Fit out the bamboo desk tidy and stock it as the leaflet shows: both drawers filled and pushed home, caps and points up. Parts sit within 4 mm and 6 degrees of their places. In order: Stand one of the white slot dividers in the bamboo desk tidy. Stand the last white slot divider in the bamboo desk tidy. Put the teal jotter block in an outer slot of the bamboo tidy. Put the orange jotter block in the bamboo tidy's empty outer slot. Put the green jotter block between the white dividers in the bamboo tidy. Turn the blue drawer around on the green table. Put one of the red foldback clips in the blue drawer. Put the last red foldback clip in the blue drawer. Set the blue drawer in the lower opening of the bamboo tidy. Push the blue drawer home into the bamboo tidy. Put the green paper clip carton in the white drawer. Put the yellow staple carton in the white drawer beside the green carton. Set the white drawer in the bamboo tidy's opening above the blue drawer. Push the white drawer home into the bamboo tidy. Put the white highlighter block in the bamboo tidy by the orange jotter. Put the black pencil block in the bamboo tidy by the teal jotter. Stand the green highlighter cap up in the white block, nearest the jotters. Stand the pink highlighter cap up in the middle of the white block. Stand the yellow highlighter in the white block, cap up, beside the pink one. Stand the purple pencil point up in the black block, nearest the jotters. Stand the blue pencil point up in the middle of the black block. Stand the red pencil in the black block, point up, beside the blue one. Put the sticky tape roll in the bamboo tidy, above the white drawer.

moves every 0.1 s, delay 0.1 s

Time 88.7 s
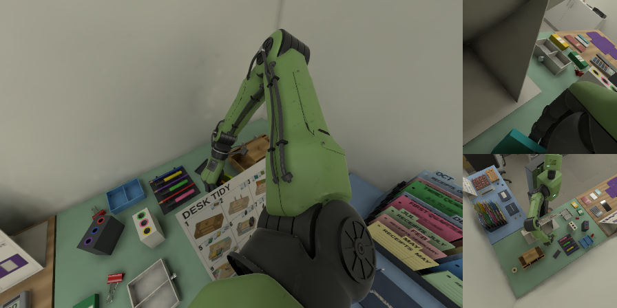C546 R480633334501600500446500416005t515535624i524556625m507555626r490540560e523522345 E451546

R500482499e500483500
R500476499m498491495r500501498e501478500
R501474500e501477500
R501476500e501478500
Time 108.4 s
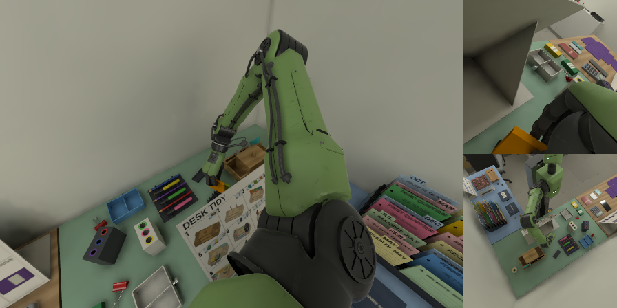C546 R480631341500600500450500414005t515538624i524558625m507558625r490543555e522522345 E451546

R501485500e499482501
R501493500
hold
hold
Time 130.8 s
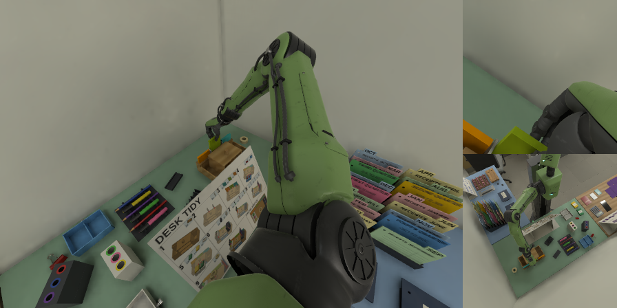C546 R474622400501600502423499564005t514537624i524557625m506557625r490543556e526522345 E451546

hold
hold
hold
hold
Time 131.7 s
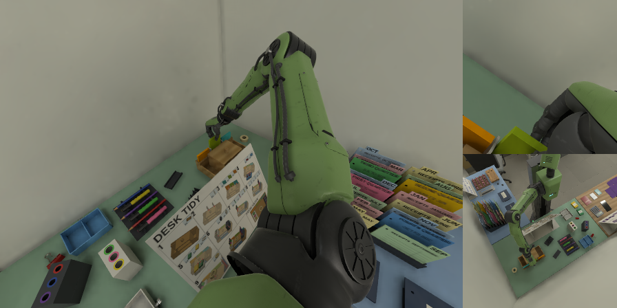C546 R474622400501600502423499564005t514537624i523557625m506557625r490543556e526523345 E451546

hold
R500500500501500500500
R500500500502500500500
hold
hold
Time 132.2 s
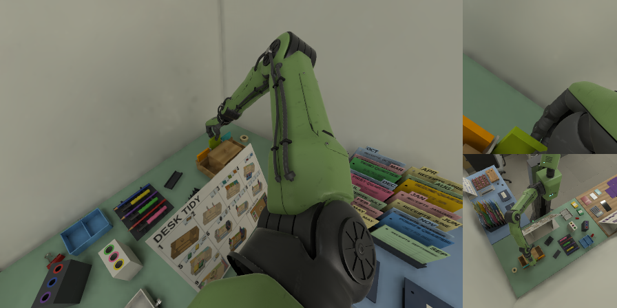C546 R474622401501600504423498564005t514537624i523557625m506557625r490543556e527523345 E451546

R500500500
R500503500e500503500
R500507500e500507500
R500508500e500508500
hold
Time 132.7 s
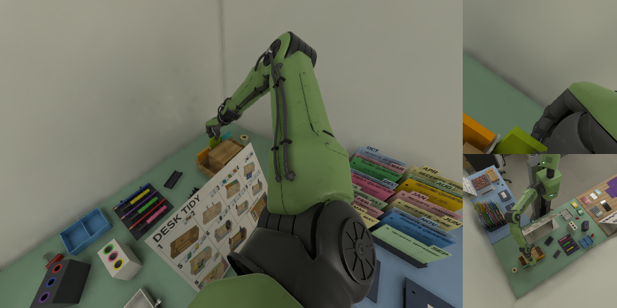C546 R474622401501600504423498564005t514537624i523557625m506557625r490543556e527523345 E451546

hold
Rt502514495i500494498m500494497
hold
hold
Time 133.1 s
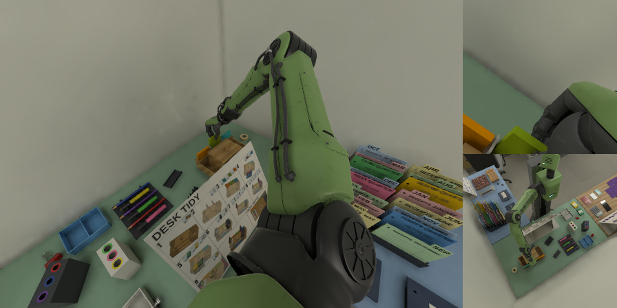C546 R474621401501600505423498564005t514536624i523556624m507556624r490543556e527523346 E451546

R501503499
R501498499e500495500
R501491499e500488500
R500486499e500485500
R500489498e500489500
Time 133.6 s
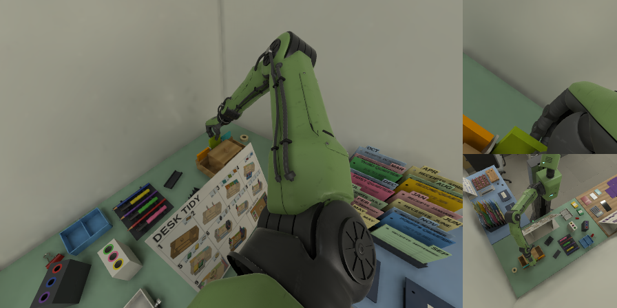C546 R474622401501600504423498564005t515536624i524556625m507557624r490543556e527523345 E451546

R500495499
hold
hold
hold
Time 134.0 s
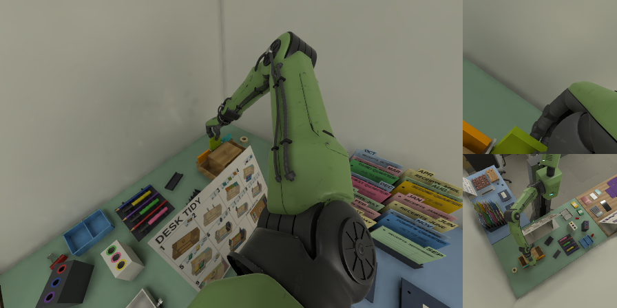C546 R474622401501600504423498564005t515536624i524556625m507557624r490543556e527523345 E451546

hold
R500497499
R500492500e500492500
R500485500e498484500
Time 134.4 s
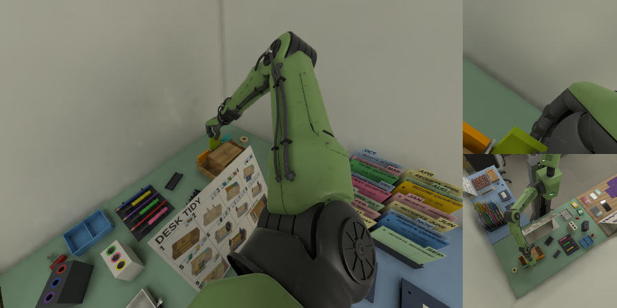C546 R474622401501600504423498564005t515536624i524556625m507557624r490543556e527523345 E451546

R500481499e499481500
R500485498e500485500
R500492499e500492500
hold
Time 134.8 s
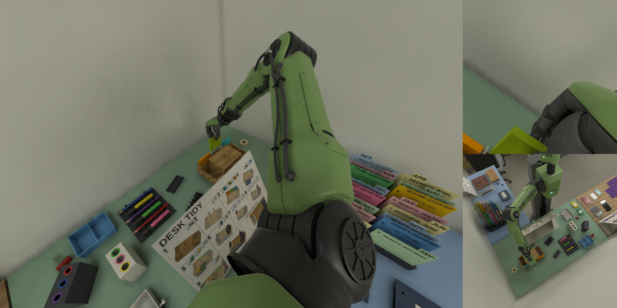C546 R474622401501600504423498564005t515536624i524556625m507557624r490543556e527523345 E451546

hold
hold
hold
R499499500499500499500
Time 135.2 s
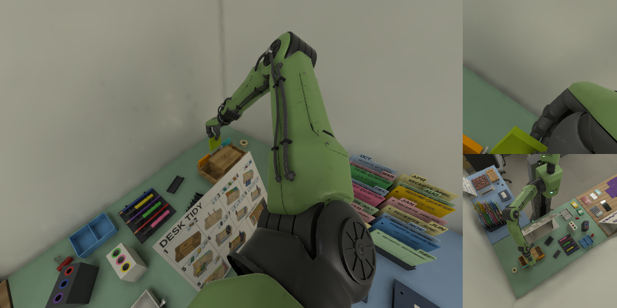C546 R474622401501600504423498564005t515536624i524556625m507557624r490543556e527523345 E451546

R499500500497500499500
R499500499
hold
R500499499500500500500t502515495m499495498
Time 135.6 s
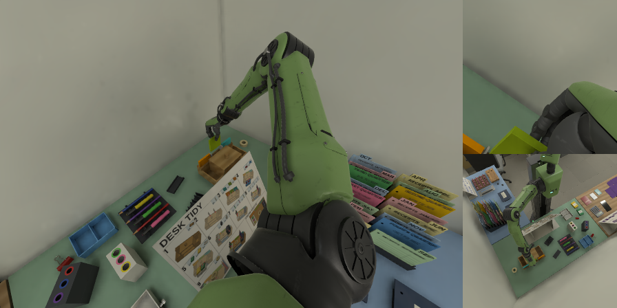C546 R474622401502600501423500564005t515536624i524556625m507557624r490543556e526523345 E451546

hold
hold
hold
R499502500
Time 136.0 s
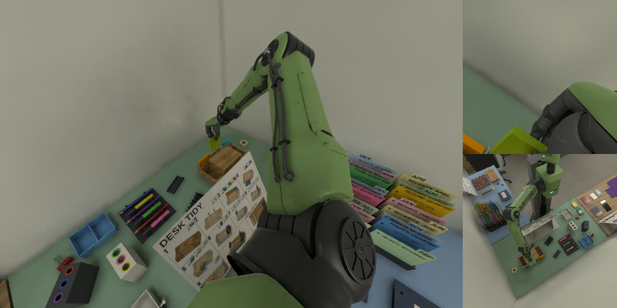C546 R474622400502600501423500564005t515537624i524557625m507557625r490543556e526523345 E451546

R500509500e499509500
R500517500e500518500
R500522500e500522500
R499520501e500521500
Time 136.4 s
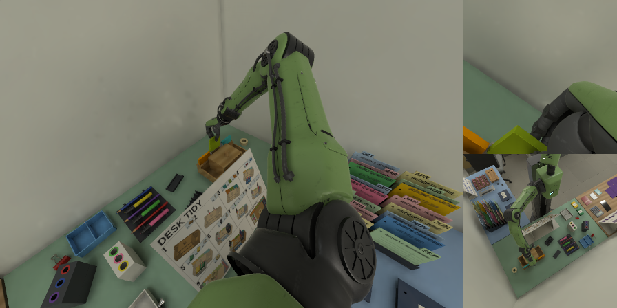C546 R474622401502600502423500564005t515537624i524556625m507557625r490543556e526522346 E451546

R499516499e500516500
R499508498e500507500
hold
hold
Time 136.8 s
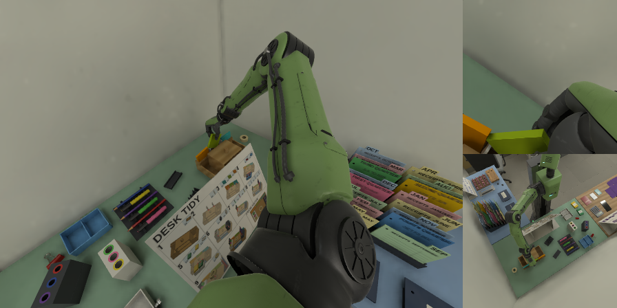C546 R474622401502600502423500564005t513537624i524556625m507557625r490543556e525523345 E451546

hold
R499500498t505515495m499493497
R499496498e500495500
R499491498e499490500
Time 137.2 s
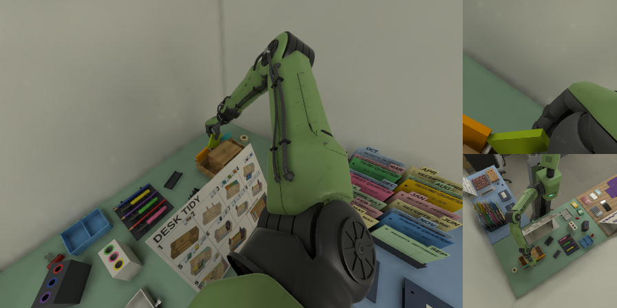C546 R474622401501600502423500564005t513537624i524557625m506557625r490543556e526523345 E451546

R499490499e500490500
R500495499
hold
hold
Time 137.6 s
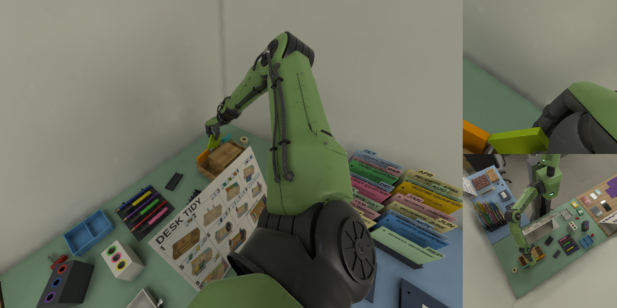C546 R474622401502600501423500564005t514537624i524557625m506557625r490543556e526523346 E451546

R500500500
hold
R500501499
R500508498502500498500
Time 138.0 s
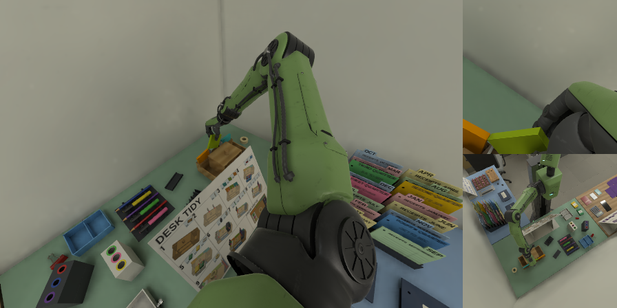C546 R474622401502600501423500564005t514537624i524557625m506557625r490543556e526523345 E451546

R499512497503499496500
R499508498
hold
hold
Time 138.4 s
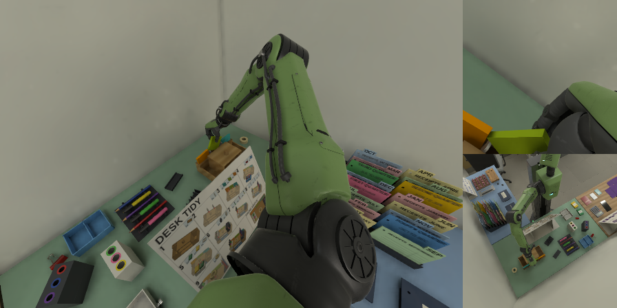C546 R474625400505600504423501564005t514537624i524557625m506557625r490543556e523524346 E451546

R499502497500500500500
R499504498
R499508498t506515495e499507500
R499511497e500510500
R499509497e500507500
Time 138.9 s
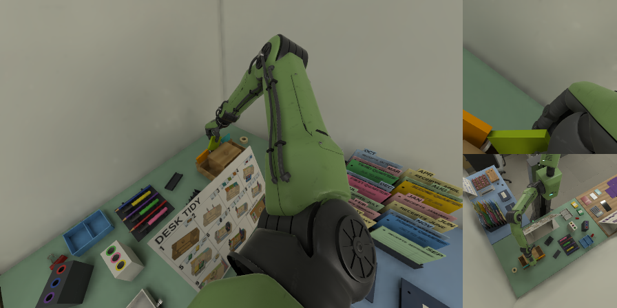C546 R474625401505600505423501564005t514537624i524557625m506557625r490543556e523524346 E451546

hold
hold
hold
R500504497
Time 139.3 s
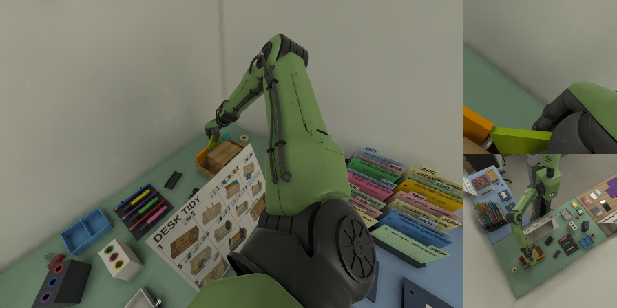C546 R474625401505600505423500564005t515537624i524556625m506557625r490543556e523524346 E451546

R500509497e500507500
R500517497e500515500
R500523498e500519500
R500521499e499517500
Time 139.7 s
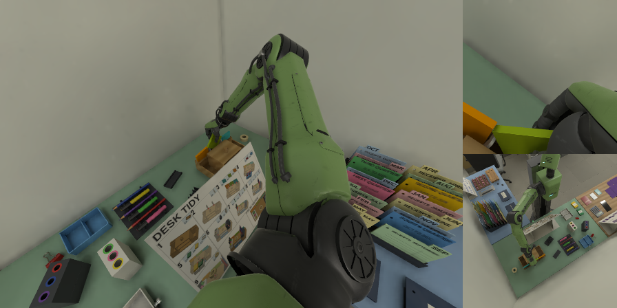C546 R474625401505600505423500564005t516537624i524556625m506557624r490543556e523524346 E451546

R500513499e499510500
R501509497t499516495i499495499m500495498
hold
hold
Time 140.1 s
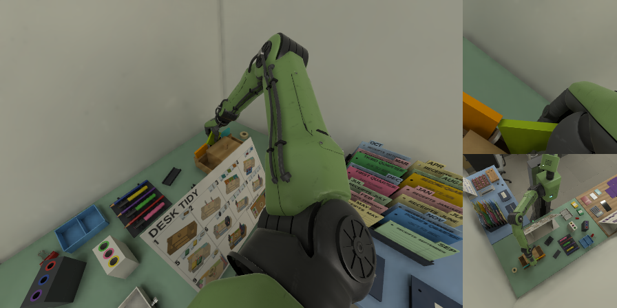C546 R473624402504600506423500564005t518535625i524555624m506556624r490544555e522523347 E451546

hold
R501507497
R501502497e501495501
R501493497e501487501
R501483498e502480500
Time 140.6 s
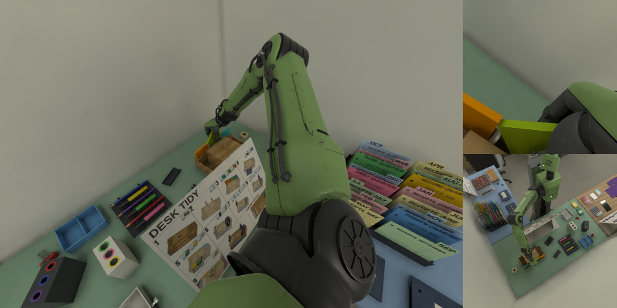C546 R473624401505600505423501564005t517536625i524556625m506556624r490544555e523524346 E451546

R501476498t499513496i499495498e502477500
R501477498e500478500
R501485500e499484500
Ri499494498e499493500
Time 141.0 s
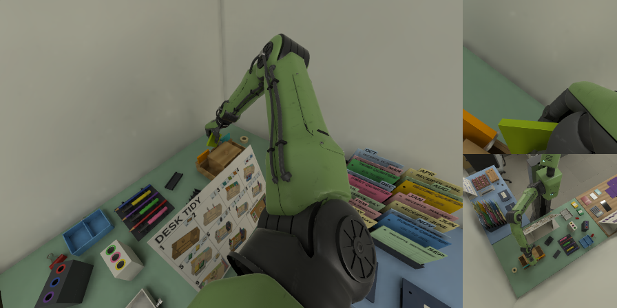C546 R474625400505600504423501564005t517536625i524556625m506556625r490543556e524523346 E451546

R500500501
Rt500514495
hold
Rt500515495
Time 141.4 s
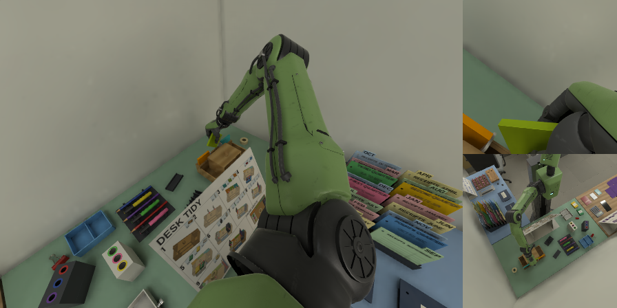C546 R474626400505600504423501564005t517536625i524556625m506556625r490543556e524524346 E451546

R499499499m499494497
R499494500e498493500
R499485500e498485500
R500478499e500479500
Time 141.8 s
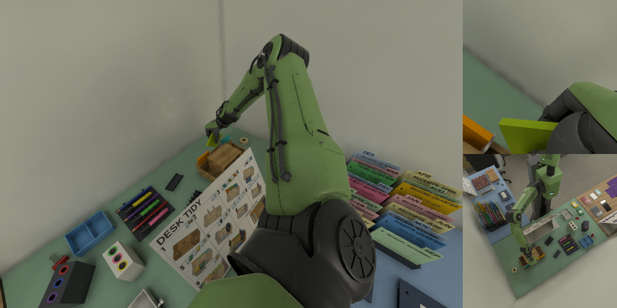C546 R474626400505600504423501564005t517536625i524556625m506556624r490543556e523524346 E451546

R500477498e501478500
R500480499e499479500
R500487500e499486500
hold
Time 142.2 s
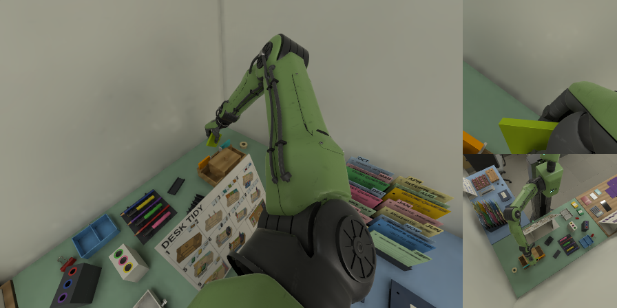C546 R474625400505600504423501564005t517536625i524557625m506556624r490543556e523524346 E451546

hold
hold
hold
hold
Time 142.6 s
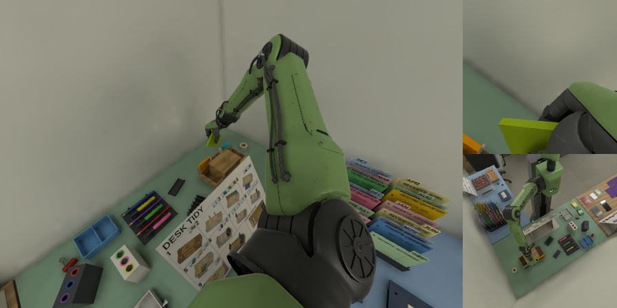C546 R474626400505600504423501564005t517536625i524557625m506556624r490543556e523524346 E451546

R498505499502501499500
R497509498504502498500t499514495i498493497
R497507498
hold
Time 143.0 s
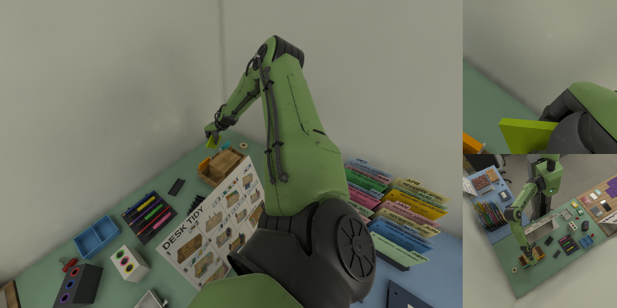C546 R473628400507599508424500565005t517536625i523556625m506556624r490543556e521524346 E451546

hold
R501499500
hold
R501500501
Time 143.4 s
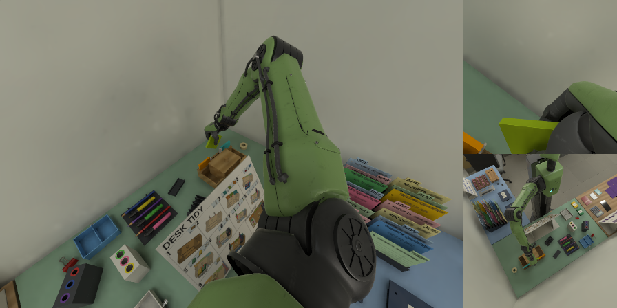C546 R473628400507599508424500565005t517536625i523557625m506556624r490543556e521524346 E451546

R501500501
R501500501
hold
hold
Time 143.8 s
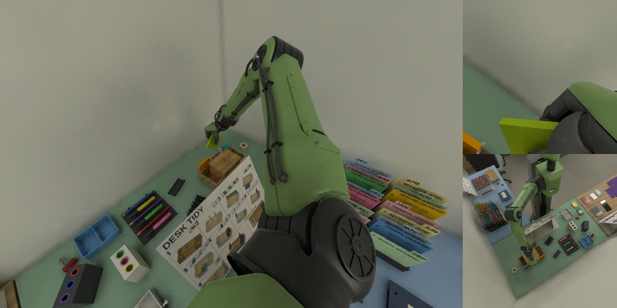C546 R474628400507599508424500565005t517536625i523557625m506556624r490543556e521525346 E451546

hold
R500502499
R500509499e500509500
R500517500e500518500
R500522501e499522500
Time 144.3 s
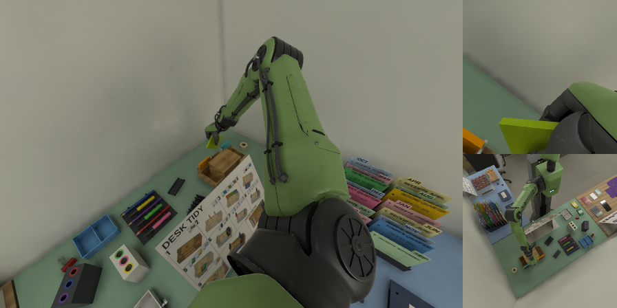C546 R474629400507599508424500565005t517536625i523557625m506556624r490543556e521524346 E451546

R499520501e499520500
R499514500e499515500
hold
hold
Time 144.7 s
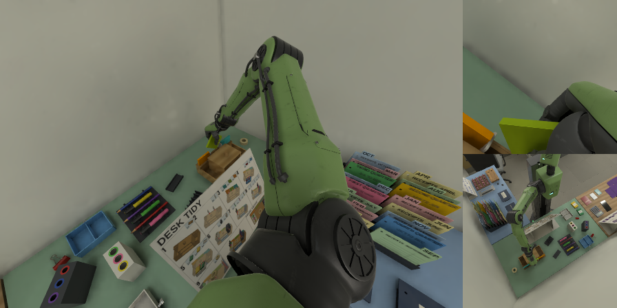C546 R474628400507599508424500565005t517536625i523557625m506556624r490543556e521524346 E451546

hold
hold
R500501500t498514495m500493497
R500502500501500500500
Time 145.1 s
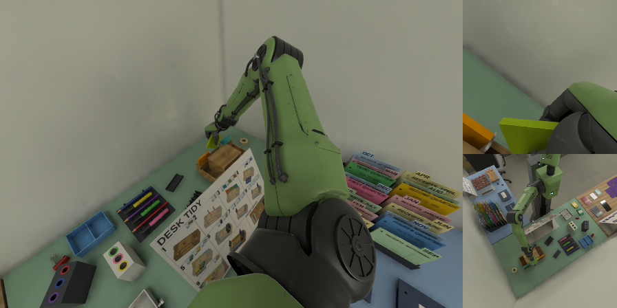C546 R474628400507599508424500565005t517536625i523557625m506556624r490543556e521525346 E451546

R500503499502500499500
hold
R499500500501500500500
hold
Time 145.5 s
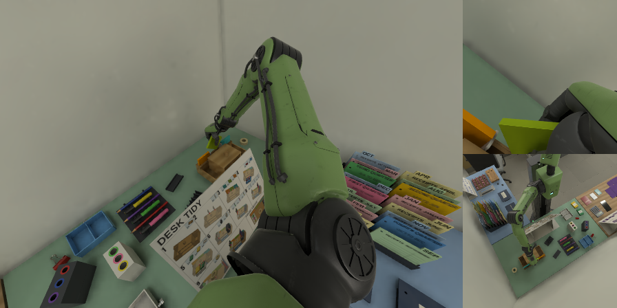C546 R474629400508599510424500565005t517536625i523556625m506556624r490543556e520525346 E451546

R500500500
hold
R500503499
R500506500e500506500
R500506500e501507500
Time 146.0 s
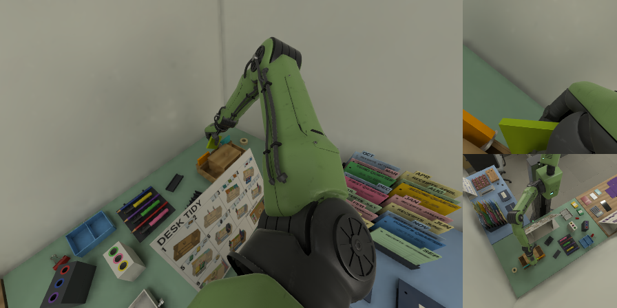C546 R474630400508599510424500565005t517536625i523556625m506556624r490543556e520525346 E451546

hold
hold
hold
hold
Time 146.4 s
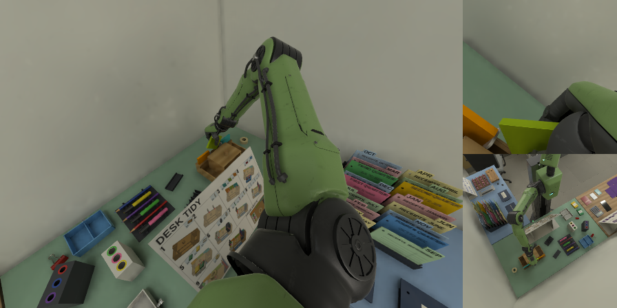C546 R474629400508599510424499565005t517536625i523556625m506556624r490543556e520525346 E451546

hold
R500502500
R500507500e500507500
R499514500e501515500
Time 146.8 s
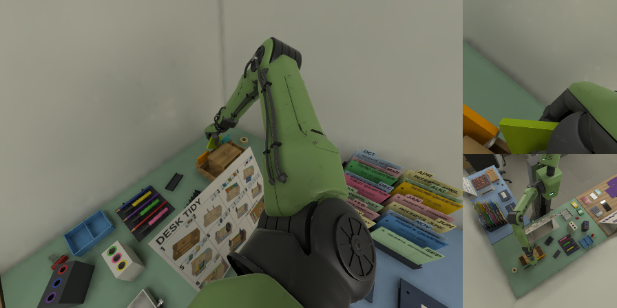C546 R474630400508599510424500565005t517536625i523556625m506556624r490543556e520525346 E451546

R499517500e500518500
R500514500e499514500
R502513498t499516495i500494498m500496499e500509501
hold
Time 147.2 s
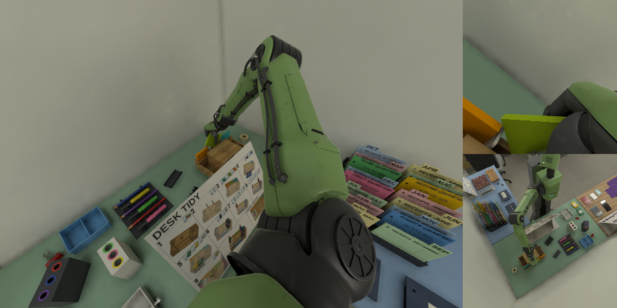C546 R473626402507599512424498565005t518535625i523556625m506554623r490544555e520524348 E451546

hold
hold
hold
hold
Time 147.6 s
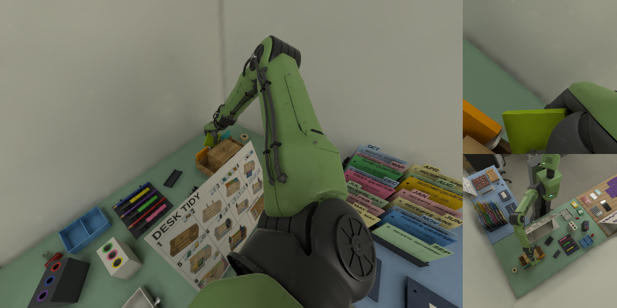C546 R473627402507599511424498565005t519536625i524558625m506554624r490544555e520524347 E451546

hold
R504508496
R505503496e504496501
R505495496e504488501
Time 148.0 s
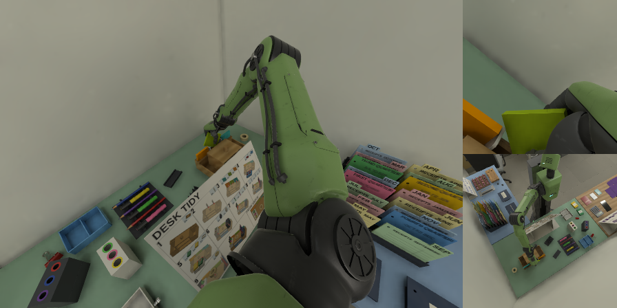C546 R472627402507599511424498565005t519536625i524558625m506554624r490544555e519524347 E451546

R503485497e504481500
R501478497e502478500
R500478498e500479500
R500486499e499487500
